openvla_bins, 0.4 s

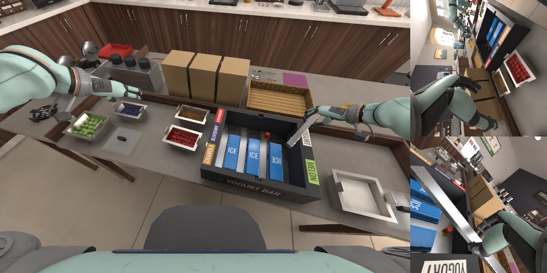R 413 -54 544, -11 40 91, -65 -73 24, 16, tips 12 25 104, 17 54 105, 3 54 106. L -255 -124 442, -12 -1 99, -98 18 -12, 66, tips 13 0 104, 20 -78 105, 5 -79 106. Base. Head 0 50. Camera 607, 0 -56 -83

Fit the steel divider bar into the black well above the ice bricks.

64 148 132 138 92 89 6 128 128 128 128 128 128 128 128 128 128 128 128 128 128 128 208 128 128 128 128 128 128 128 128 128 128 128 128 128 128
